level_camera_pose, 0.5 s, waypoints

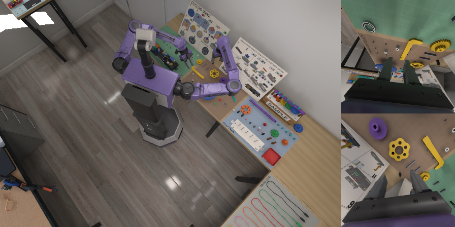R 326 1251 852, 0 100 0, -99 0 -15, 63. L 118 1286 829, 43 78 -46, 72 1 69, 31. Base. Camera 1374, -3 95 31, 100 4 0
R581813463500600500401500485063 L530822457543578454572501569031 B500500500

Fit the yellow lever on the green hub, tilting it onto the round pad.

L548833449548570447574500567032
